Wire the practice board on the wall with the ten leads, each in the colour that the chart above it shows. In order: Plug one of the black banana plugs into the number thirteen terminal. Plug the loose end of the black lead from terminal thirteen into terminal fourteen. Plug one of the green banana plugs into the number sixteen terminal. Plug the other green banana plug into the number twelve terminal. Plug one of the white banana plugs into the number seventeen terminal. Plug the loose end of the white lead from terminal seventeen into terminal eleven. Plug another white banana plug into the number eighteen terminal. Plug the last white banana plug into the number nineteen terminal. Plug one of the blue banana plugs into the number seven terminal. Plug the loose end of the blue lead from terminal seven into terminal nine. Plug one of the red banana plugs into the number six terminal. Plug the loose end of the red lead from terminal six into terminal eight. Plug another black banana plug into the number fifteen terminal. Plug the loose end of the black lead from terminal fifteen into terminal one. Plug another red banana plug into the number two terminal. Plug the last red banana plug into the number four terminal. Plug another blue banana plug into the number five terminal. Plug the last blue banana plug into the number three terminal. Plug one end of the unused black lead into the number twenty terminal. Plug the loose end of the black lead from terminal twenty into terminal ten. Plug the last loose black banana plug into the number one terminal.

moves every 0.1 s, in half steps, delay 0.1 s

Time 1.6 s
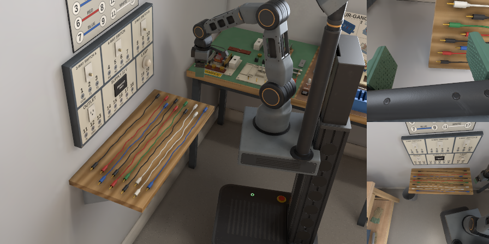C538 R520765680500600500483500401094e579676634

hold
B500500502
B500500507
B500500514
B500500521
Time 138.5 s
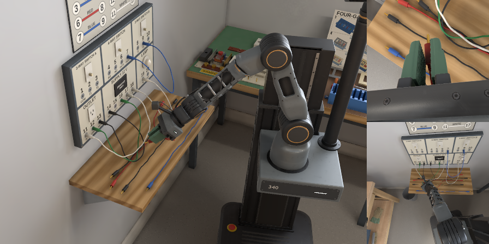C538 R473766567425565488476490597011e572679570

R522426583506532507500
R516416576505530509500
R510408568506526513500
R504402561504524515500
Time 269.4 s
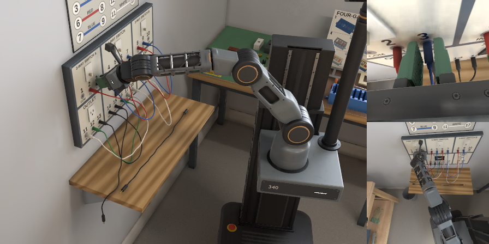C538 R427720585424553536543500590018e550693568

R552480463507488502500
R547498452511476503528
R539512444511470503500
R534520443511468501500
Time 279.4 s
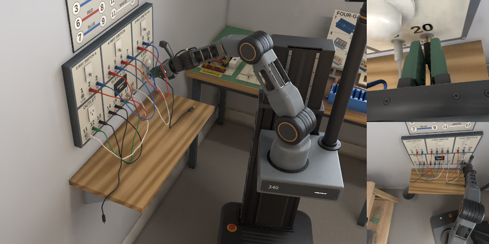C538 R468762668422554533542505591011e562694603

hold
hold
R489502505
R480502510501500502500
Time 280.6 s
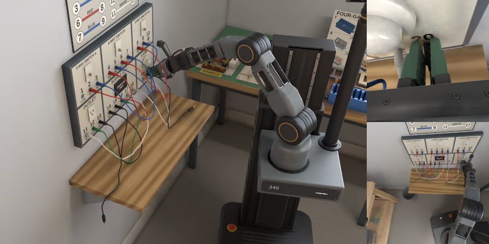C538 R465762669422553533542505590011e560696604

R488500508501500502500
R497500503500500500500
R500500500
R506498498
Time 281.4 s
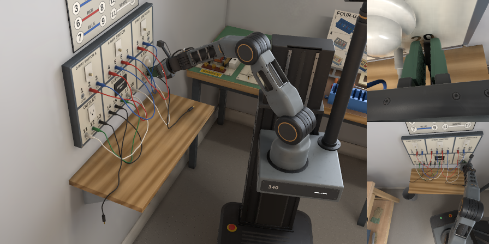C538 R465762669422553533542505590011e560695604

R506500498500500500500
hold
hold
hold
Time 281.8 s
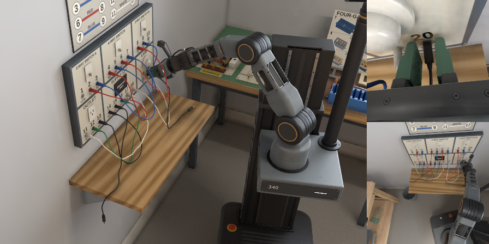C538 R466762669422553533542505590018e560695604

R503498497
R524484489
R548472479500500500506
R572470468
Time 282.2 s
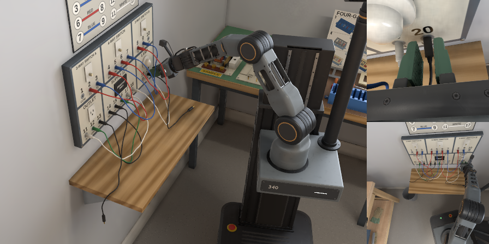C538 R469760668422554533542505590018e562693603

R587478460500500500528
R594488458
R592496457500502500500
R574502468495510497500
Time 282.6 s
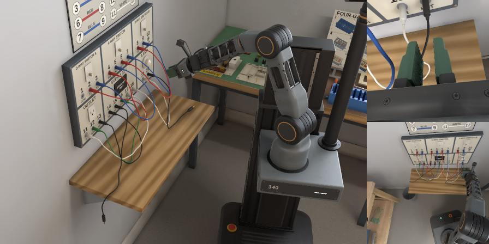C538 R488756659422553534543505590018e575683594

R553504480492520492500
R538506488489526490500
R531506492487530491500
R529506492487532491500
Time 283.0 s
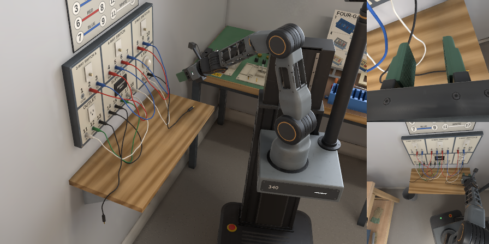C538 R499756654431559541556508582043e583678587

R529506494489532490500
R529506494492532492500
R529506494492534492500
R530506496492534492500
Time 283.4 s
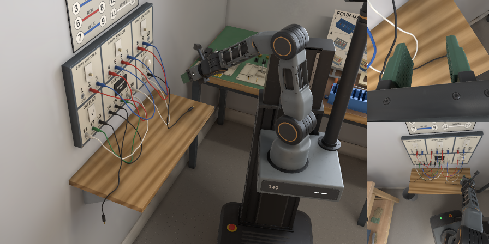C538 R506757653446566552575511565046e586676583

R531508498494534493500
R529510500495534495500
R527510501497534495500
R526512505496534493500
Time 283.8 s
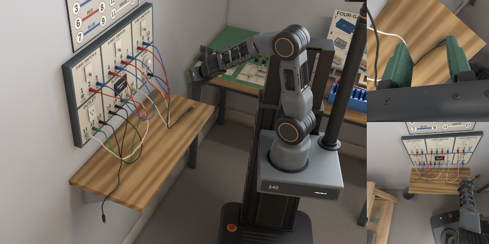C538 R512759653464571560590510542046e586676580

R523514508496534493500
R520518511498534492500
R518520512500534492500
R513522511502534493500
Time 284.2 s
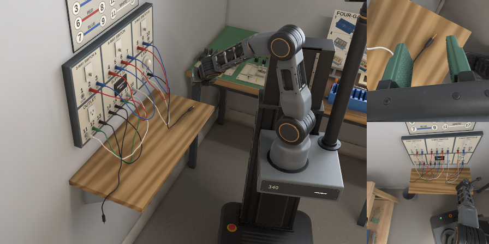C538 R517763655484574566598506517046e583677582

R511524510502534493500
R506524509504534493500
R502524508504534493500
R500524506506532492500
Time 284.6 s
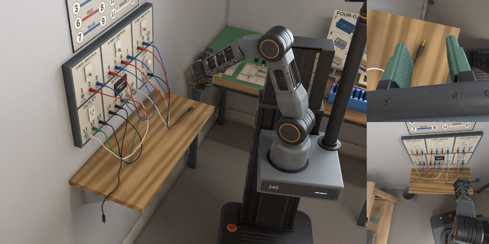C538 R519768657506573569600500491046e575680586

R499524504508532492500
R497522505511532493500
R495522505512532492500
R495522505513532494500
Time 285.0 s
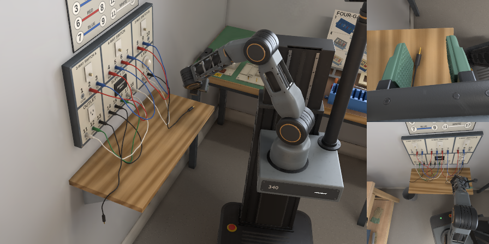C538 R519773658527567569594497467046e565686590

R495520503515530494500
R495520503517530493500
R493522504517528495500
R486534510514522496500
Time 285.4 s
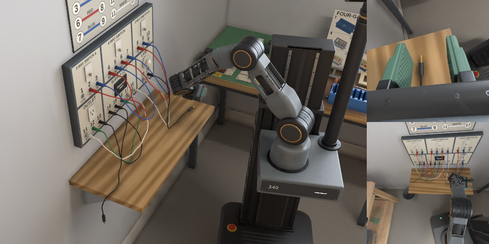C538 R518778659546557568583498445046e554695594

R476544513508514498500
R473546514504508499500
R474540511
R485524506
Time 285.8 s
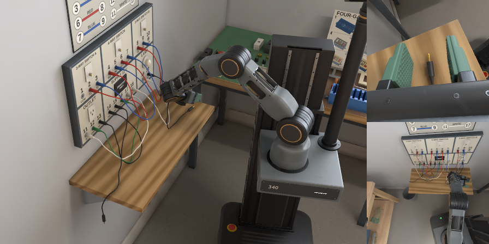C538 R513785661554553566578500437046e545706598

hold
hold
hold
hold
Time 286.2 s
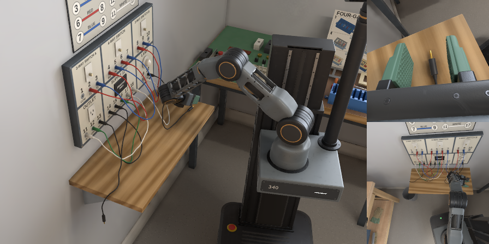C538 R511789662554553566578500437046e543709599

R492528492500492500486
R485554483500488500500
R490552486500492500500
R497534495
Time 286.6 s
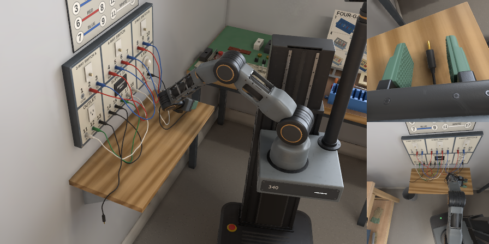C538 R509796660550553569581500441041e541711598

R502522499
R500514500
R500506500
hold
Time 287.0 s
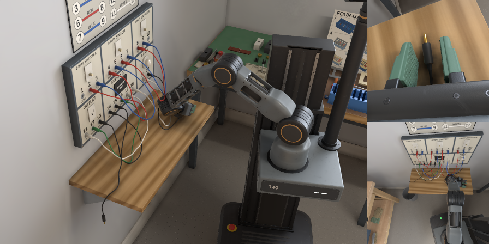C538 R509800659550553569581500442032e539715599

R500504500500498500468
hold
hold
hold
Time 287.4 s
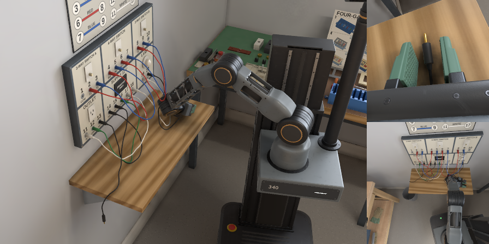C538 R509800659549553569582500442030e539715598

hold
hold
hold
hold
hold
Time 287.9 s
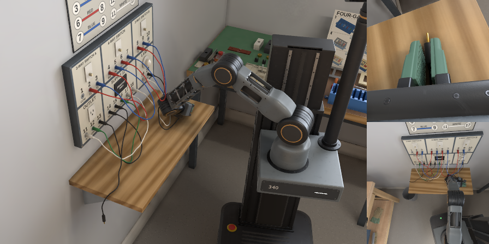C538 R509800659549553569582500442011e539715598

hold
R502476501
R504448499
R517436493498488501500
R531442485496476501500
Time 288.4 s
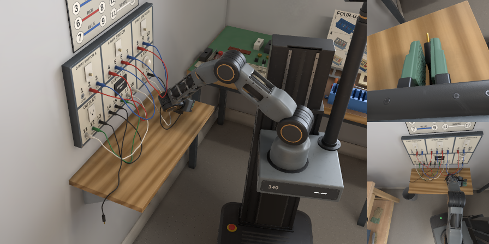C538 R510793659548553570582500443011e541711598

R539450483494470502500
R540456481494468502500
R533454483495466505500
R523448486497466511500
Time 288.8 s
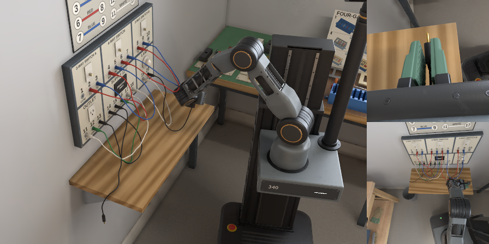C538 R517783656532556576592499461011e554694592

R514442490497468513500
R502440493498468515500
R495436497500468516500
R492434500503468518500
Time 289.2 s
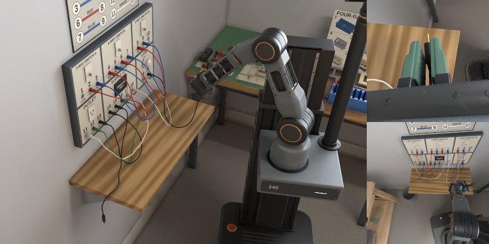C538 R520769653503559581599510489011e570682585

R487434499503468518500
R485432500505468517500
R484430500506468515500
R484428502506468513500
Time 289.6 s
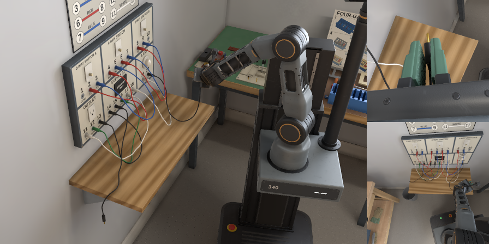C538 R518754653475555580596523514011e585676579

R484424500508468512500
R482422501509466510500
R476424504510466508500
R469426508512466505500
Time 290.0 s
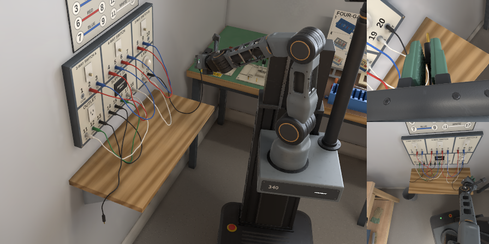C538 R514737654452547574588528539011e597674572

R459432511513466501500
R454438513512466497500
R445450517511466493500
R437460521508466492500
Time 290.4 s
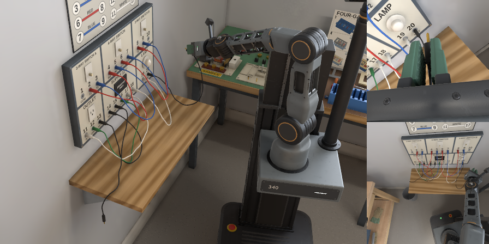C538 R505723656434542563574523563011e598674572

R435470522507468488500
R435478522508468485500
R435486522508468485500
R436492524508470483500
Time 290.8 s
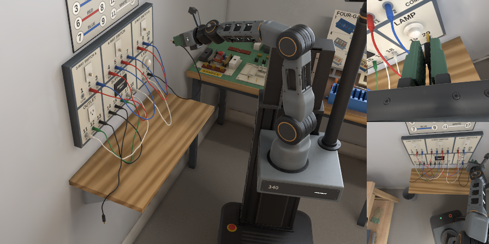C538 R491718661425546548558511581011e590675580

R438502523508472483500
R440512522506476484500
R446514523504486491500
R455512518
